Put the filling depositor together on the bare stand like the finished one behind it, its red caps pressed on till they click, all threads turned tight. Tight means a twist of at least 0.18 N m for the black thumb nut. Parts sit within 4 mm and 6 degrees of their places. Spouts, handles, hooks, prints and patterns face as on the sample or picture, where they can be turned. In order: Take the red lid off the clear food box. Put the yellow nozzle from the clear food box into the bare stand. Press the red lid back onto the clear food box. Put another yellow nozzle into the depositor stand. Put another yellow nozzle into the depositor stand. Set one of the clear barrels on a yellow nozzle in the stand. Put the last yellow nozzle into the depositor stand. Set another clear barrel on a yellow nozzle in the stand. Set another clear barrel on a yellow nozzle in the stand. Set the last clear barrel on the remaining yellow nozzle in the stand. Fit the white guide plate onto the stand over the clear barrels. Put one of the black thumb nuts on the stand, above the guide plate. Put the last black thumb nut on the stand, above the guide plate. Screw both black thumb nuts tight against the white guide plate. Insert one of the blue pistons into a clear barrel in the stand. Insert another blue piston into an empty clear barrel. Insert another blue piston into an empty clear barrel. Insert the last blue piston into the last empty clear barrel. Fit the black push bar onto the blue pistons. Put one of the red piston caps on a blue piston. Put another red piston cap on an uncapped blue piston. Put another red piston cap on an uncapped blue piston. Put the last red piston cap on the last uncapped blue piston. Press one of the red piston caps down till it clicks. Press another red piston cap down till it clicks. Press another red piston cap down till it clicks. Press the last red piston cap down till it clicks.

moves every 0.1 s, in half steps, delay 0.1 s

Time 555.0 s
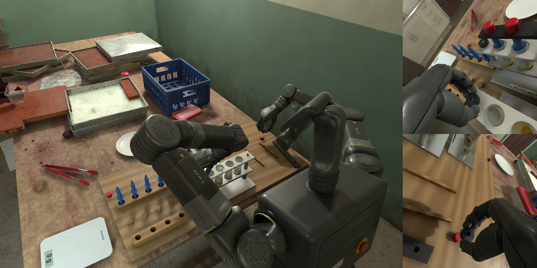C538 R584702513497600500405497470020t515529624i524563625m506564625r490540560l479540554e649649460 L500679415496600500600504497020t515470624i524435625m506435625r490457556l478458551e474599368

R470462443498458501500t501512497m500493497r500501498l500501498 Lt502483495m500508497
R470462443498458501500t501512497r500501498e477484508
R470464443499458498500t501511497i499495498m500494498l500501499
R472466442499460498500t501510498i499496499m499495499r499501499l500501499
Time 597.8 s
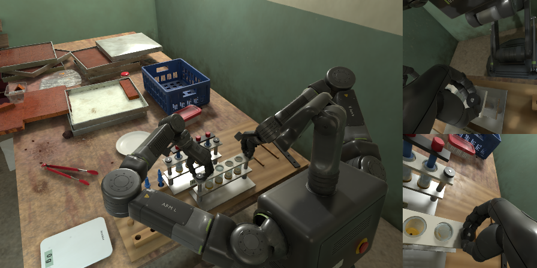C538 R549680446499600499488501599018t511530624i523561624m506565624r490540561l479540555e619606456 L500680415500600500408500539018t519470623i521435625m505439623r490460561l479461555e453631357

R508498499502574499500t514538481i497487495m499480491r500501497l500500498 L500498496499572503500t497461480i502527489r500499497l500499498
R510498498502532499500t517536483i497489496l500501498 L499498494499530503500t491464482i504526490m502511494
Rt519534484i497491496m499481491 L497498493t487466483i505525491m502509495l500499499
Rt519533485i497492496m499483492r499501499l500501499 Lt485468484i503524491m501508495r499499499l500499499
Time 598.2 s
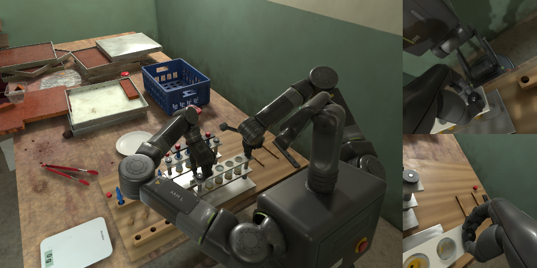C538 R549680446499600500537500593016t505531623i524559623m506565624r491540557l479540552e606605454 L501680416501600500439501579014t528467623i518434625m504443623r490459557l479460552e459631368

Rt519531487i497492497m500484493l500501499 Lt483471486i496518493m501506496
Rt519530487i498492497r499502499 Lt481475489i496515495m501504497r500499499l500499499
Lt485479492i497513496m501503498
Rt509515496i499496498m499492497r500501500 Lt494490497i499506498m501502499
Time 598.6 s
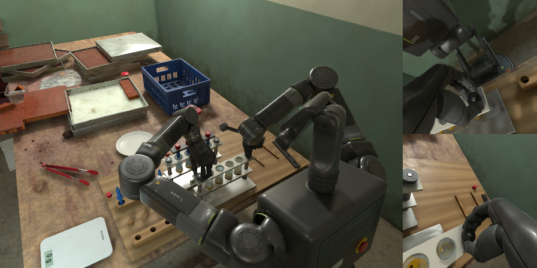C538 R549680446500600500538500593017t507530623i524560624m507565624r490542556l478542551e606605454 L501680415501600500439500579015t524469623i525436625m505441624r490459557l478459551e459631368

Rt499500500i499500500m499500500r500499500 Lt502500500i501500500m500501500l500501501
Rt499499500i499501500m499501500 Lt502500500i501499500m500501500r499500501
Rt500499500i499502500m499502500r500499500 Lt500501500i501499500m500499500
Rt501499500i500503500m499502500 Lt499501500i500498500m500498500
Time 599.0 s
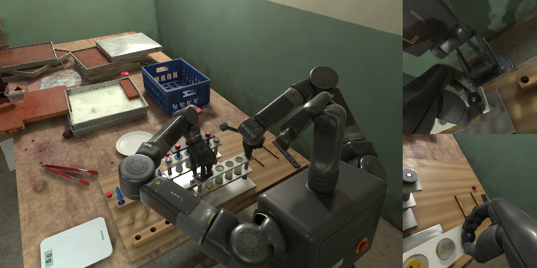C538 R549680446499600500538500593020t505528623i524560623m506566625r490541556l478542551e606605454 L501680415501600500439500579018t527471624i526434626m504441624r490458556l478459552e459631368

Rt501498500i500505501m500503500 Lt499503500i500497500m500496500
R504498498t506493500i500511501m500506500r500500503l500498504 Lt494508500i499492500m501488501r500500502l501501502
Rt508493500i499510501m501504500r500499503l500499503 Lt492507500i499492499m502485501r500500504l501501504
Rt510494501i499506501m501501501r500499507l501498506 Lt492504500i498493499m503486501r500501503l501501503
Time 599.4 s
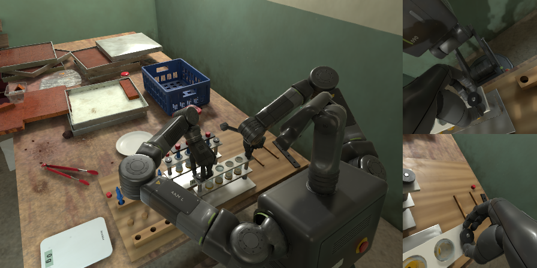C538 R550680446500600500539500592028t507525623i524566624m506570625r490541557l478541552e606605454 L501680415500600500440500580025t525474624i525431625m504437624r490459558l478460552e459631368

Rt505500501i500501501l501499504 Lt494501501i499500500m501497501r501503504
Rt501502501r500499503l500500503 Li499503501m500502501r501502504l500500502
Rt500509499i500497500m500497499r500500502l500500502
Rt501517497i499493499m499493498r500501499l500500499 Li500502500
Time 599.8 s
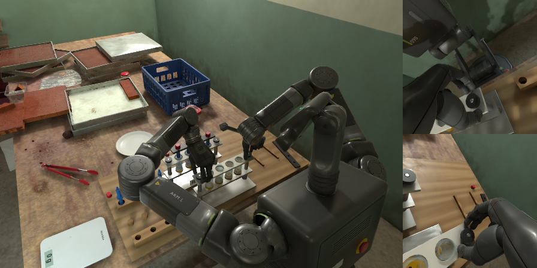C538 R550680446500600500539500592036t516520624i524571625m507571626r490540563l479539557e606605454 L500680414500600500440500580037t516478625i524427625m506426626r490461563l478461556e459631367

Rt501516496i499493498r500500497l501501498 Lt499499500m500503499r500499501l500500502
Rt499495501i500503500m500503501r500500502l501500502 Lr499499502l501500503
Rm501506501r500500502l500500502 Lm500503499
Rt499492501m501506501r500500502 L502498499m500504499
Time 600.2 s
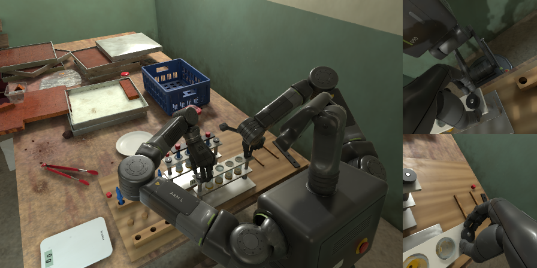C538 R549680446500600500539500592027t516526624i523568625m506568625r490540564l479539558e606605454 L500680414500600500440500580035t515478625i524429625m506427626r490460566l479461559e459631367

R502492499t499494501m500502500r500500502l500500501 L502492499
R501484497t499495501 L502484499t500498500i500501500m500502499
R502460499500498500500t500498500e513460481 L497462497500496500500t500497499m500501500
R505440502502494499500t500502500e520446471 L489444496500492500500t501484496i499507498m500506498r500500498l500500498
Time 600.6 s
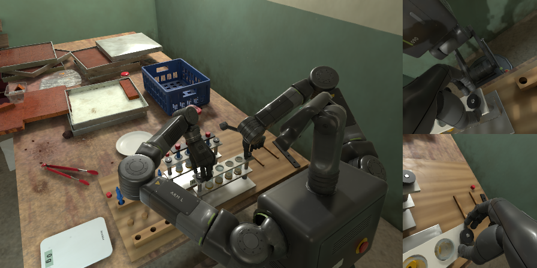C538 R550679446500600500539500592037t514519625i523571625m506572625r490540566l479539559e606605454 L500679415500600500440500580033t515477625i524429625m506430625r490460566l479461560e459630367

R511436510504482498500e538452477 L472446495500482500500t500497500i500503500m500503500r501500500l500501500
R519450518505470498500 L452466495500472500500t501490498i500505499m500504499r500500499l500500499
R522464525506464499500 L437484495499462498500t499506501i501497501m500498501r500500501l500500501e478496460
R523472527508462499500 L434494494499460498500t500498500i500501500m500502500e477500458
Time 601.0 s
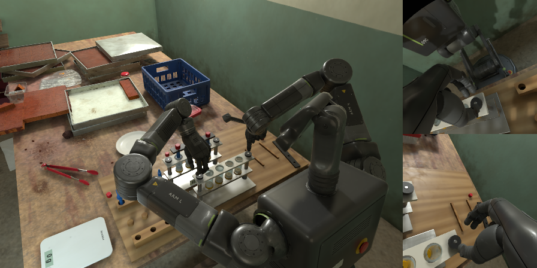C538 R552668448501600502529498596036t515521625i523571625m506572625r490540566l479539560e613596450 L495670414500600500431500573020t516469623i523434625m506433624r490460566l479461559e457627363

R525476526508460499500 L436498493500460500500t499506502i500499501m500499501e479502457
R524476524509460500500 L436500493500462500500m500500501e481508462
R526478524507460501500e578524509 L436502493500460500500e481506462
R525482526509460500500e578534509 L436506493498460501500
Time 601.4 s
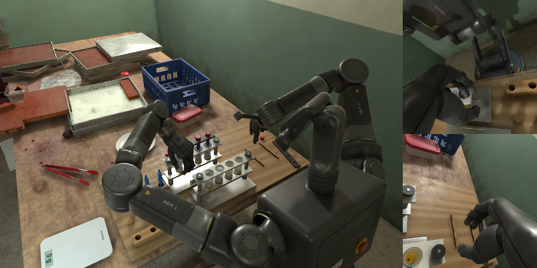C538 R556663454500600507502493600035t515521625i523572625m506572625r490540566l479539560e628597450 L481669413501600500414501551023t515472624i524433625m506433625r490460566l478461560e453627354

R525484526507462501500 L436506493500462500500
R525484526507462501500 L436506493500462500500
R525482526508462503500 L436508493500460500500
R527484525508460503500 L436508493500460500500
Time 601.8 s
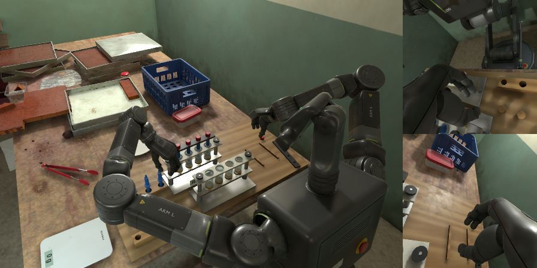C538 R560660459497599512475488596035t515521625i523572625m506572625r490540566l479539560e644603451 L468671412502600499404502526025t515473625i524433625m506433625r490460566l478461560e450629347

R527486527508460503500 L436510493500460500500e492504473
R527486527506460504500 L436510493501462497500
R525488526506460504500 L436512493502462499500
R525488526506462504500 L435516492500462500500
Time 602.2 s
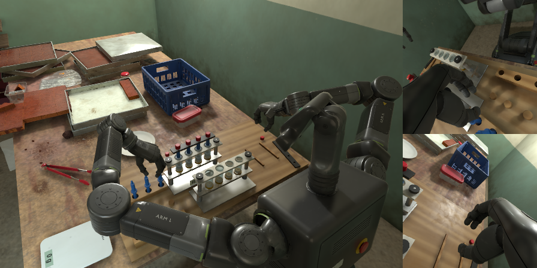C538 R565657465491598515450482585035t515521625i523572625m506572625r490540566l479539560e661613448 L455673411503600500400503499025t515473625i524433625m506433625r490460566l478461560e448630341

R525488526507462506500 L436516493500460500500
R526488528505460507500 L436518493500460500500
R527488527505460507500 L434520494502460499500
R527490527505460507500 L436524493502462499500e496510486
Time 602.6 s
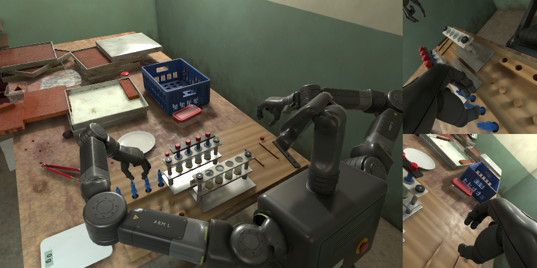C538 R569655470484597516430477568035t515521625i523572625m506572625r490540566l479539560e673624443 L442677410504600501404504472025t515473625i524433625m506433625r490460566l478461560e447633337

R525492526505460507500 L435528492500462500500e499506487
R526492528505460507500 L436532493500462500500
R526490528505462507500 L443548495500464500500
R526494528505462507500 L454564494503470501500
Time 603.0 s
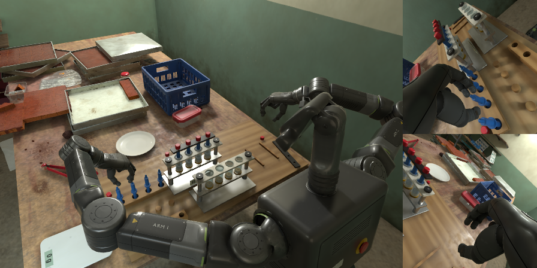C538 R574653476475596513416472546035t515521625i523572625m506572625r490540566l479539560e680631439 L429682409504600502415505447025t515473625i524433625m506433625r490460566l478461560e446635335

R526500528503460507500 L472552495501482502500
R526504528503460507500
R517504519502472505500 L500500500
hold
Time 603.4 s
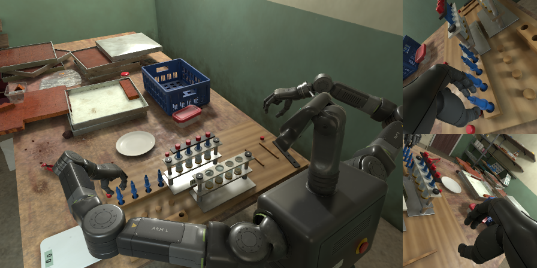C538 R579653482468594507408467522035t515521625i523572625m506572625r490540566l479539560e682634437 L422692408504600503423505436025t515473625i524433625m506433625r490460566l478461560e446640334

R502498499
R501498497
hold
L502504499
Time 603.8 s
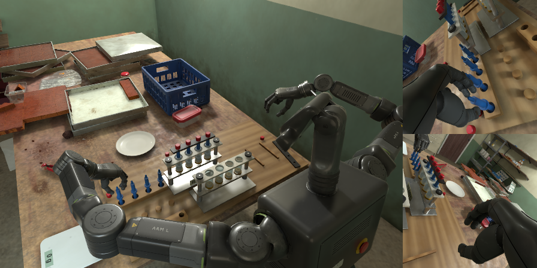C538 R579654483466594506407466516035t515521625i523572625m506572625r490540566l479539560e682635438 L422692408503600503423504436025t515473625i524433625m506433625r490460566l478461560e446640334

L502516499
L501524497t500494500i500505500m500505500
L501520497
L501510497t500494500i500505500m500505500
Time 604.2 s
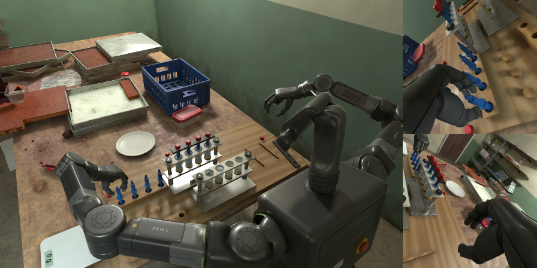C538 R579654483467594506407466516035t515521625i523572625m506572625r490540566l479539560e682635438 L422695408503600503423504436023t515472625i524434626m506434626r490460566l478461560e446641334

L502502499t500496500i500506500m500505500
Lt501491497i499504498m500504498r500500499l500500499
Lt500498500i500502500m500502500
Lt500495498i500503499m500503499
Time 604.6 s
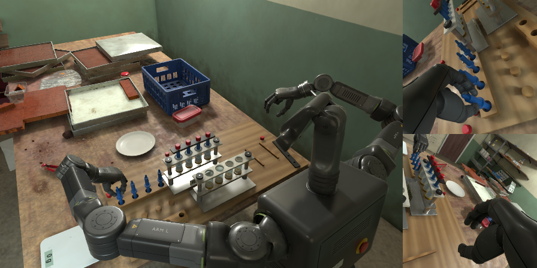C538 R579654483467594506407466516035t515521625i523572625m506572625r490540566l479539560e682635438 L422697408503600503423504436010t515465625i524441625m506440625r490460566l478461560e446642334

Lt501487496i499508498m500507498r500499498l501500498
L499480498t502478491i498512496m499511495r500500497l501499497
L499460498t502481493i498510497m499509496r500500497
L502430499t502484494i498508497m500507496r500500497l501500498e502468499
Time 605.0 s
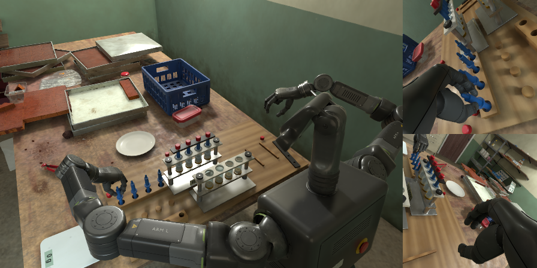C538 R579654483467594506407466516035t515521625i523572625m506572625r490540566l479539560e682635438 L422695408504600503423504436006t515463624i524442625m506442625r490460563l479460557e446641334

L504410498t502487495i499507497m500506497r500500497l500500498e503460501
L512392501500498500500t501489496i499506498m500505498l500500498e505456496
L526388504500494500500t501489497r500500497l500500498e502458490
L546394510500490500500l500499498e502462479
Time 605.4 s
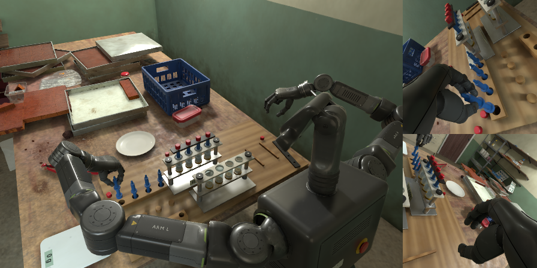C538 R579654483467594506407466516035t515521625i523572625m506572625r490540566l479539560e682635438 L423680408503600503424504436007t515464624i524442625m506442625r490460560l479460554e446635333

Re499494498 L566406515500486500500r500499497l500499498e502464471
L583420520500482500500t501490497i499505498m500504498l500499498e503466468
L596430523502480499500t501493498i499504499m500503499
L603446525501478497500t501494498i499503499r499498499
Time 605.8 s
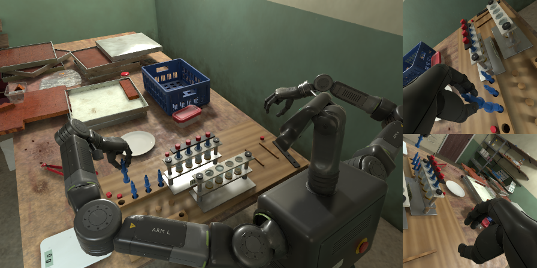C538 R579654483467594506407466516035t515521625i523572625m506572625r490540566l479539560e682634437 L434661412503600503430504429007t515464624i524442625m506441625r490459557l478459552e446627328

L605458526499478498500t501495498m500502499r499498500
L608464527500478500500t500496499i499503499r500499501l500500501e507474490
L611468528500476500500r500500502l501501502e508468499
L612474527501476497500t501492498i499504499m500504499e509468505
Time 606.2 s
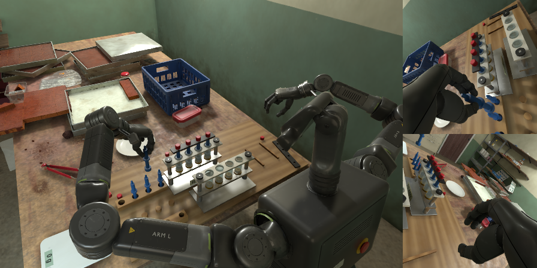C538 R579654483467594506407466517035t515521625i523572625m506572625r490540566l479539560e682634438 L458651418502600503443504418008t515465624i524441625m506441625r490458557l478459552e448621324

L613478529501476497500t501491497r500500499l501500500
L615486528502476499500t501492498l500499499
L613490529500474500500t501494498m500503498
L613494529500474500500t500496499i500503499m500502499e524446540
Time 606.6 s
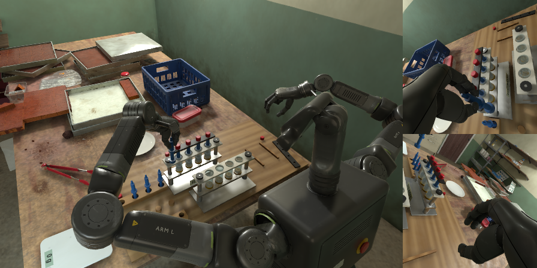C538 R580654483467594506407466516035t515521625i523572625m506572625r490540566l479539560e682634437 L478648423502600504455504411008t515464624i524441626m506441626r490458557l479459552e449616326

L612496527499476498500t500497499r500500501l500501501e531440545
L614498526502476499500t500496499r500501502l500501502e538436551
L615500528502476499500i499502499r500501502e545438561
L615504528502474499500r500500502l501500502e557434569
